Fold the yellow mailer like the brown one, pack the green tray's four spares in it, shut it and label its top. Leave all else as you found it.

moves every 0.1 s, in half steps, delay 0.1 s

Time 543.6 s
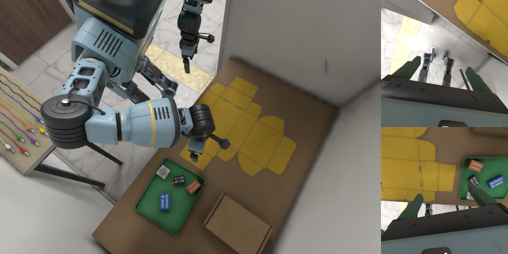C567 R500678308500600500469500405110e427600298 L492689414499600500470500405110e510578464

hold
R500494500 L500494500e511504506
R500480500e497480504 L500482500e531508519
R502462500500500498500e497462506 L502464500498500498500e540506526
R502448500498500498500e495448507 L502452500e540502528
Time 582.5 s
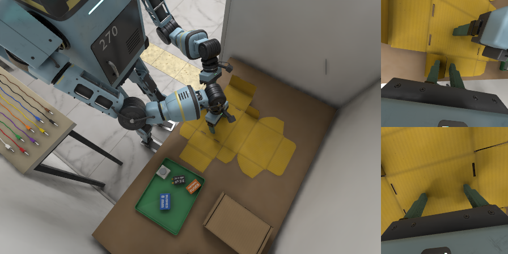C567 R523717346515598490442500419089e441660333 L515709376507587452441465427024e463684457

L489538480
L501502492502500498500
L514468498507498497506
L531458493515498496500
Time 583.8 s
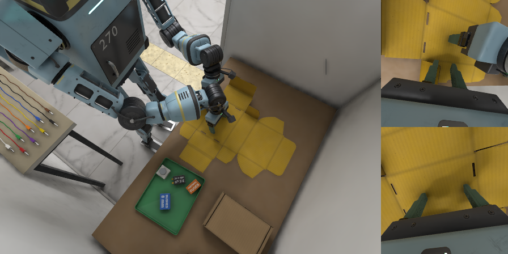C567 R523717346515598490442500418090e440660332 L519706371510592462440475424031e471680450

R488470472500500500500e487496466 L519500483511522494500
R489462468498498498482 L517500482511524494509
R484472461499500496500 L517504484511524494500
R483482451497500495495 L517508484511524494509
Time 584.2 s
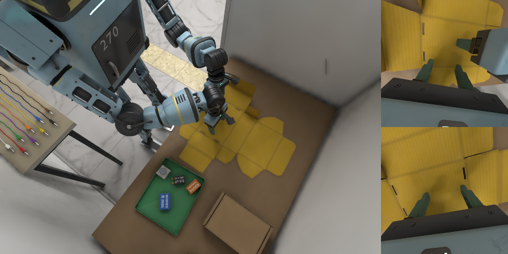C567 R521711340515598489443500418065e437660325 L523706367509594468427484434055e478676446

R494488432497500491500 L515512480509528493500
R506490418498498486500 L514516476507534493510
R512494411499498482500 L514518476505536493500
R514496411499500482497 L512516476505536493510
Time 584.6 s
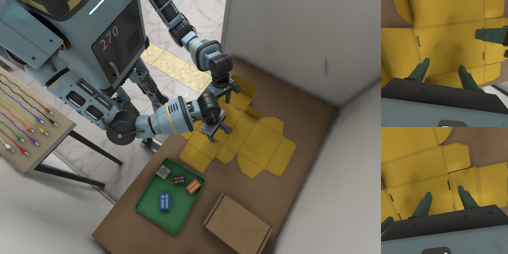C567 R520707325524596487443503418063e431660316 L527708363507596472413492451074e484671442

R518508422498500488500 L512518477505536493500
R522522435499500492500 L514518478505534495506
R521534455 L513524482505530495500
R516540472 L508532485503524496500
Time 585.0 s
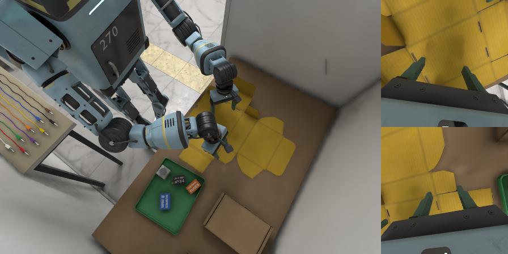C567 R525710309532594487444508418060e430658312 L530712358505596474403498475090e489666437

R512540490 L503544492
R507536497 L500546498500504500500
R502524500 L498532500
L498524502
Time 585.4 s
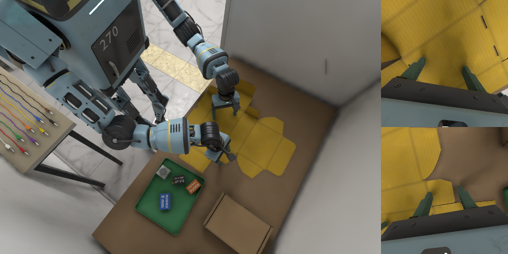C567 R527717307533594487444508418060e433658315 L531718356505596474401500483090e488665436

hold
L498524502502500500500
hold
R500508500
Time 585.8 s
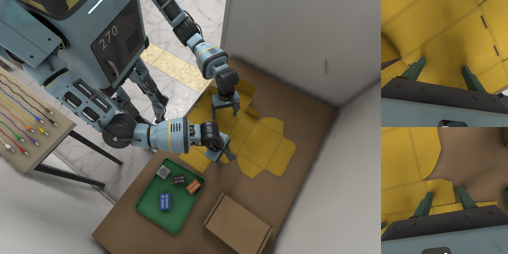C567 R527717307533594486444507418060e433658315 L531718356505596474401500483090e489665435

R505508507 L501524506
R512506514 L506522513
R517506523 L509522518
R520504527 L513522522
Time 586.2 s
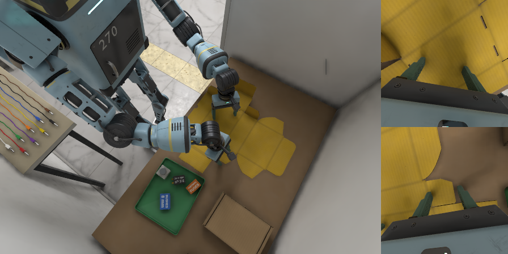C567 R528717308531594485443506418061e434657317 L531718356505596473401500483090e489666436

R522504530 L511526520
R520504525502498498500 L509528518
R515500521 L506530513
R512492516
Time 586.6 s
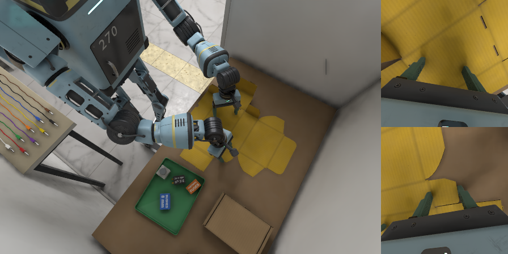C567 R530717311531594484444505418062e437657319 L532718358504596473401500483090e489666437

R513470518
R513456518e502488488
R505490507
R495534493
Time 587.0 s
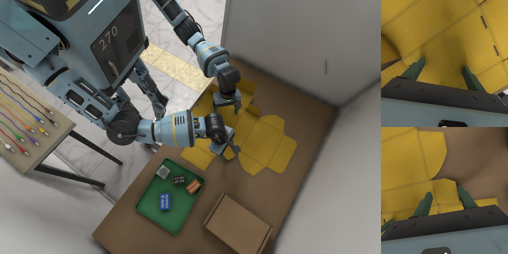C567 R531712312532594485444506417061e437655317 L532718359505596474401500483090e489665437

R498536498
R509508509
R512480512505500497500
R514464516509498495500
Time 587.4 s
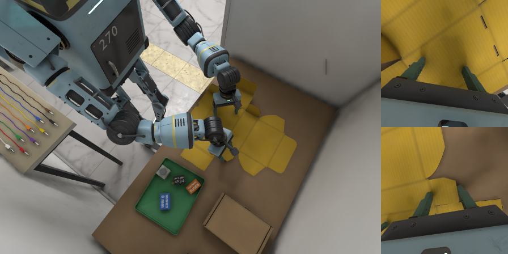C567 R530715312532594486444507418061e436656318 L532718359505596474401500483090e489665437

R517458521513496492500
R520458527516496488487
R528464539521496485500
R535474550525494484473
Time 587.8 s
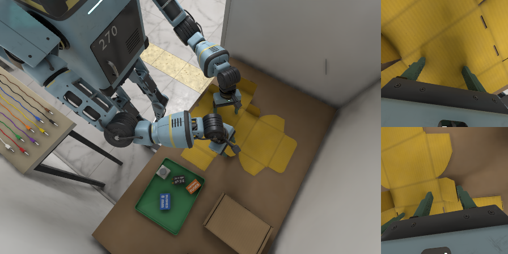C567 R533706317540592497446520418049e435656316 L532718359505596474401500483090e489665437

R539492552521494485500
R539510548516496488490
R536528544511498494500
R531540535507498495500
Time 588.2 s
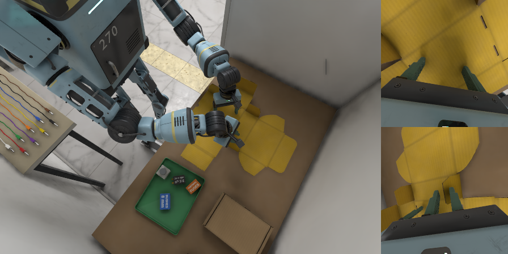C567 R541707327547588509451534420025e438657322 L532718359505596474401500483090e489665437

R524546528
R513540518
R491502505497502504500
R465466493493502507503
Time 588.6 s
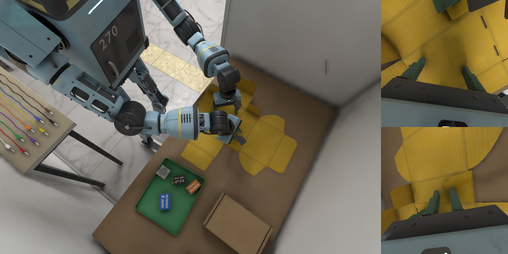C567 R543712332547587510452535420024e440657326 L532718359505596474401500483090e489665437

R435462490489502508500e446526453
R414476491486504510509e437530452
R406490480484504512500
R406498463486502514511
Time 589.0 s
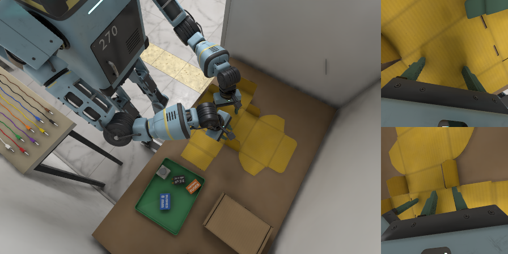C567 R526706329542591499448524418036e427663316 L532718359505596474401500483090e489665437

R409504448486502512500
R412508440486504510510
R415514434488504510500
R421518431491502509500
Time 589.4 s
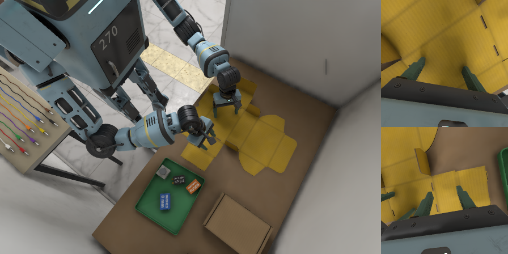C567 R507707317535593489445512418057e413665307 L532718359505596474401500483090e489665437

R433528435495500507500
R446534443497500504500
R471524465
R492512487500500502503
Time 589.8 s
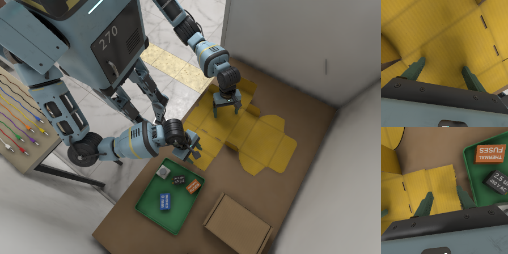C567 R495712306533594487444508417057e401665301 L532718359505596474401500483090e489665437

R502504498
hold
hold
hold
hold
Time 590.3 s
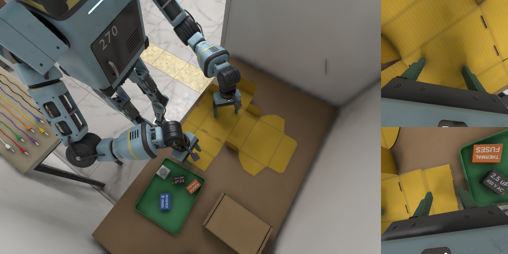C567 R495712306532594487444507417060e401665301 L532718359505596474401500483090e489665437

hold
R505504497
hold
R504504499
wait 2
R501524496
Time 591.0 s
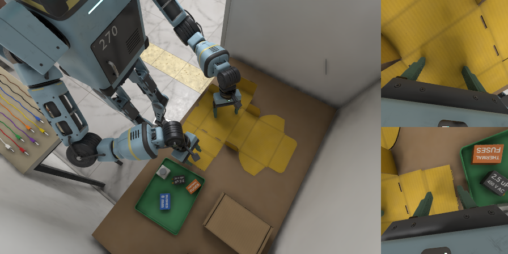C567 R495712306532594487444507417060e402665301 L532718359505596474401500483090e489665437

R503540496500500498500
R509532507e503504507
R516508517
R516502517
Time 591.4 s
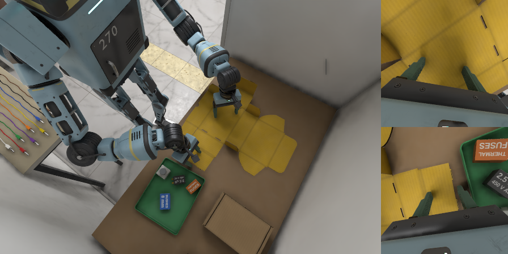C567 R495717306533593486444507417061e402666303 L532718359505596474401500483090e489665437

R511496510502500500500
R513474510493502505500
R514458512486502510500
R506490501498498502500
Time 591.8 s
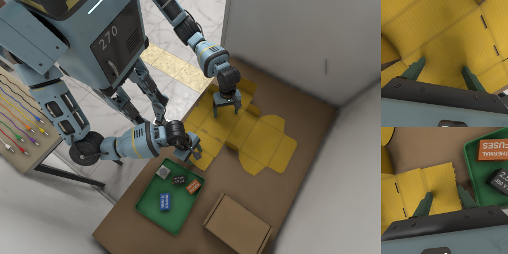C567 R497714307529594481443501418062e407665303 L532718359505596474401500483090e489665437

R496534489516496490500
R497536493516498490500
R507508505
R512482512498500502500
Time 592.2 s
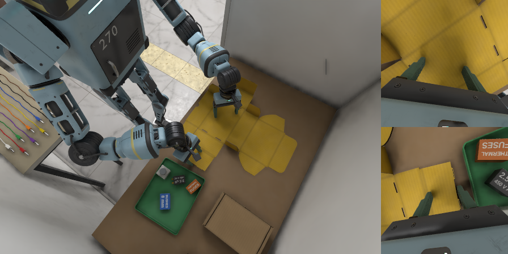C567 R496717307532594487444508417061e403666303 L533718359505596474401500483090e489665437

R512468512493500503497
R517458519500500500500
R522456528507498495481
R528458539509496493500
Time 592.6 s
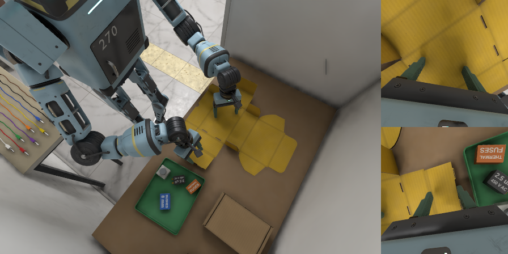C567 R497709308530594483443504418053e406664302 L533718359505596474401500483090e489665437

R536468554511496494480 L496530501
R543488561507498497500
R544508557500500500500
R540520553
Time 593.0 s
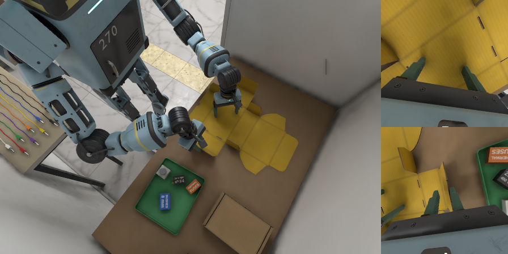C567 R504704319533594487444509417026e414665308 L533718359505596474401500483090e489665437

R532524541498500502487
R507514505489502504500
R484500471479504503492e494494485
R474500458472504498492
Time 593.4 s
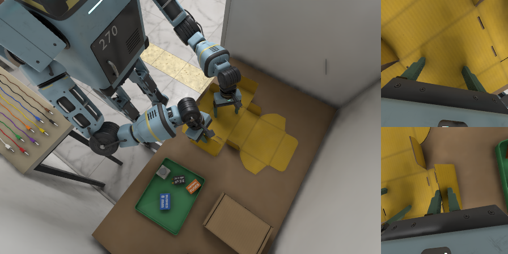C567 R508706323531593481444502417013e418665310 L533718359505596474401500483090e489665437

R476514460471504492495
R484520473481504493500
hold
hold
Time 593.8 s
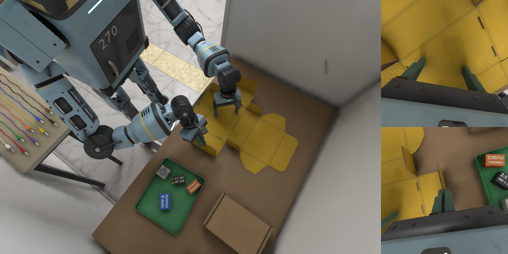C567 R504706318536587465442491419004e413666308 L533718359505596474401500483090e489665438

hold
hold
R506484501495504505500
R515458510491504509500
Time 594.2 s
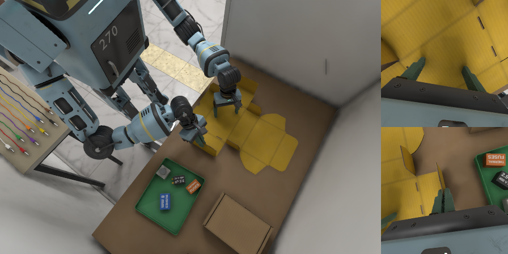C567 R504706318535587465442491419004e415666309 L533718359505596474401500483090e489666438

R523440520488504510500
R528442529489504508500
R531450535489504506500
R531460537491504505500
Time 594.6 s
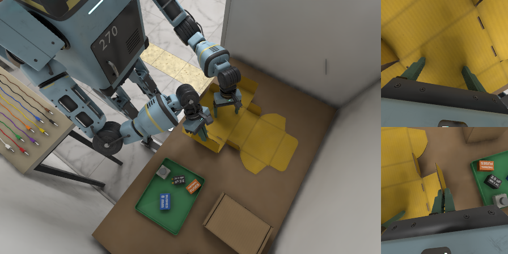C567 R508694323528585456441479422004e426662314 L533718359505596474401500483090e489665437

R519482519500502500500
R501504492509498493500
R486522470516496488500
R481530463521494485540e434514455
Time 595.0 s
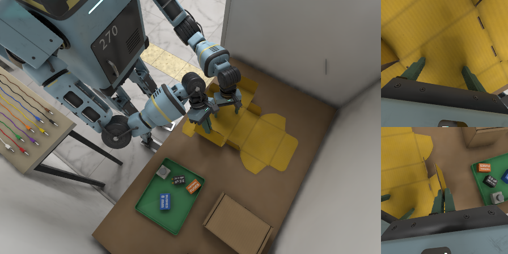C567 R509691325529585457440480422004e425662313 L533718359505596474401500483090e489665437

R486520470520494487540
R489504482518496491539
R471498504522496499500
R453500519527496506514
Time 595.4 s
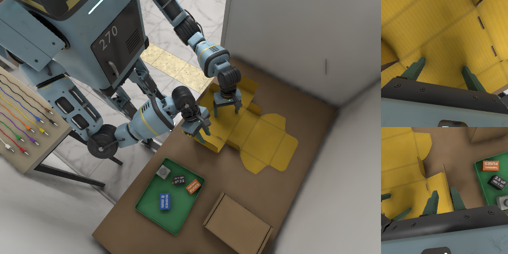C567 R505694321537588470442496418045e416664307 L533718359505596474401500483090e489665437

R445512532527496508500
R447526540521496507505
R450546547
R460560549504500501503
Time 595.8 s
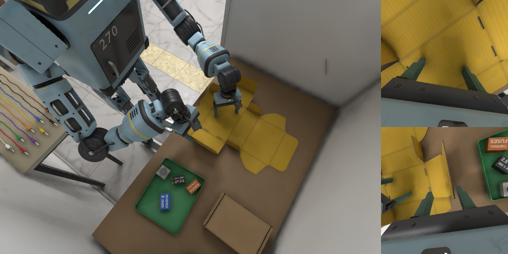C567 R494697328533593487445508417057e406668307 L533718359505596474401500483090e489665437

R479572543
R497574534
R503548519
R503518507
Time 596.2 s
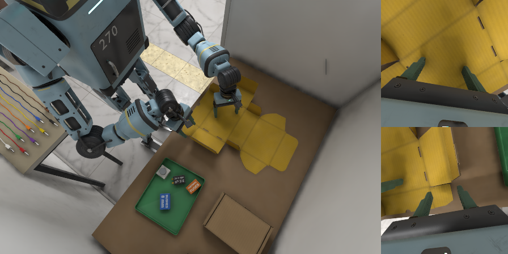C567 R489711337533594487445508417060e402673312 L533718359505596474401500483090e489665437

hold
hold
R502526498500498502500e500500498
R504546501e499502504
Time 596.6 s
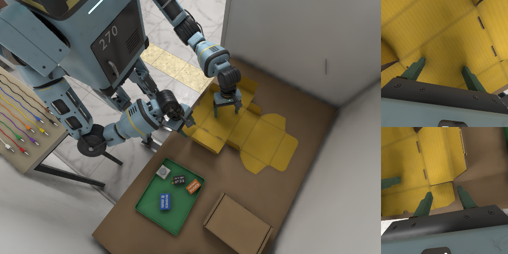C567 R490713338533594487445508417060e402673312 L533718359505596474401500483090e489665437

R509536509
R515510519
R513504518
R510496512502498500500
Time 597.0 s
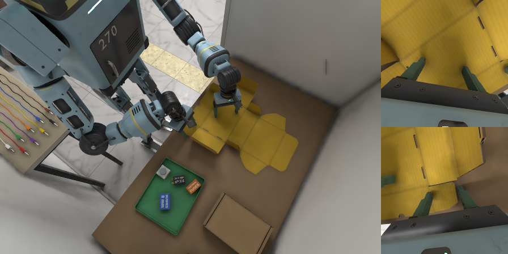C567 R491717340532594486445507417061e404674315 L533718359505596474401500483090e489665437

R509474509
R511460510
R504492501502500498500
R496532487
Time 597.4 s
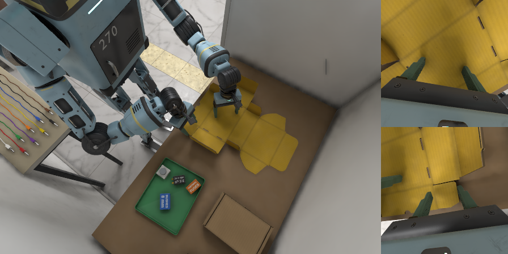C567 R491713340532594486445506417061e405673314 L533718359505596474401500483090e489665437

R499532494
R507508505
R510484512504498499500
R510466514507498495500
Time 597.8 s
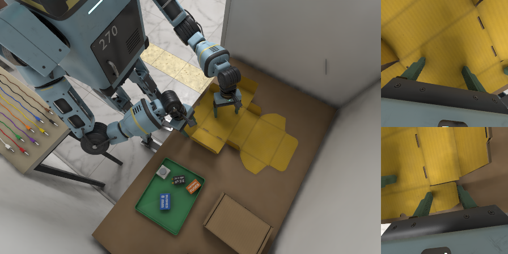C567 R491716340532594487445507417061e404674315 L533718359505596474401500483090e489665437

R515456519514496490500
R520456527518496489487
R528462539522494485500
R537472552525494484471e505504507
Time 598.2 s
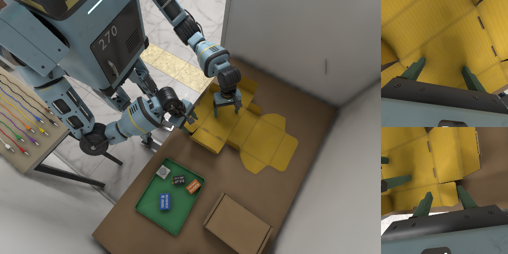C567 R494706344539592498448520417049e405673315 L533718359505596474401500483090e489665437

R539494552521496485500
R539510550516496488489
R534528544511496492500
R529538537509498495500
